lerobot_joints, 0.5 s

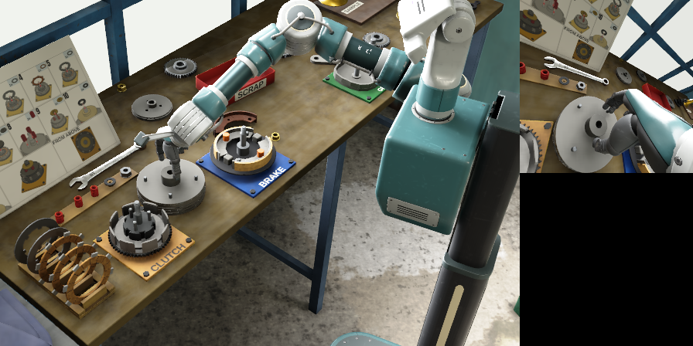R joints 106 -1 -118 78 -101 83 -61, 603 75 937, 1 0 -100, 76 -65 1, 60, tips 15 10 124, 24 84 126, 6 85 125, -10 40 66, -21 39 60. Torso joints 662. Base. Camera -75 1145 2044, 29 -69 -67, -91 -42 3
{"j1.pos": 106.5, "j2.pos": -1.2, "j3.pos": -118.4, "j4.pos": 77.5, "j5.pos": -101.1, "j6.pos": 83.1, "j7.pos": -60.7, "grip.pos": 62, "thumb_x.pos": 15.2, "thumb_y.pos": 9.8, "thumb_z.pos": 124.3, "index_x.pos": 24.2, "index_y.pos": 84.4, "index_z.pos": 125.6, "middle_x.pos": 6.1, "middle_y.pos": 84.6, "middle_z.pos": 125.3, "ring_x.pos": -9.8, "ring_y.pos": 40.1, "ring_z.pos": 65.9, "little_x.pos": -20.8, "little_y.pos": 39.1, "little_z.pos": 59.6, "t1.pos": 662.1, "forward.pos": 0.0, "left.pos": 0.0, "turn_left.pos": 0.0}

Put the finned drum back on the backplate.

{"j1.pos": 101.6, "j2.pos": -1.2, "j3.pos": -117.4, "j4.pos": 76.4, "j5.pos": -105.6, "j6.pos": 83.5, "j7.pos": -59.5, "grip.pos": 62, "thumb_x.pos": 15.4, "thumb_y.pos": 9.7, "thumb_z.pos": 124.3, "index_x.pos": 24.3, "index_y.pos": 84.6, "index_z.pos": 125.6, "middle_x.pos": 6.1, "middle_y.pos": 84.0, "middle_z.pos": 125.2, "ring_x.pos": -9.9, "ring_y.pos": 40.2, "ring_z.pos": 66.0, "little_x.pos": -21.3, "little_y.pos": 39.2, "little_z.pos": 59.1, "t1.pos": 662.6, "forward.pos": 0.0, "left.pos": 0.0, "turn_left.pos": 0.0}
